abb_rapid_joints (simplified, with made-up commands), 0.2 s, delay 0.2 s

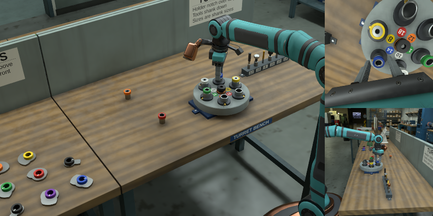R joints -7 1 99 0 79 -38, 664 78 95, 1 0 -100, -71 70 -1, 48. Base. Camera -675 1038 1102, 72 -37 -59, -47 -88 -3
MoveAbsJ [-7.4,1.0,99.3,-0.2,79.1,-37.9], v10, fine, tool0;
g_MoveTo 48.1;
Set_base [0.0,0.0,0.0];

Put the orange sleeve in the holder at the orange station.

MoveAbsJ [-8.9,1.8,94.4,-0.2,83.1,-36.4], v150, fine, tool0;
Set_base [-0.1,-0.2,0.0];
